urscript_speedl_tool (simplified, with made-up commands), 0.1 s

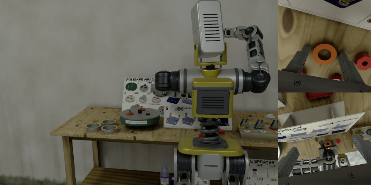R 449 212 1705, 0 100 1, 99 0 -17, 110. L 397 581 1525, 0 100 0, 98 0 -17, 60. Base. Camera 594, -1 21 98, 100 3 0

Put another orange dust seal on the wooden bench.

right: speedl(in_tool([0.000, 0.000, 0.000, 0.00, 0.00, 0.00]), a=5)
right: rq_move(0)
left: speedl(in_tool([0.002, -0.020, -0.080, 0.00, 0.00, 0.00]), a=5)
left: rq_move(116)
set_base([0.000, 0.000, 0.00])
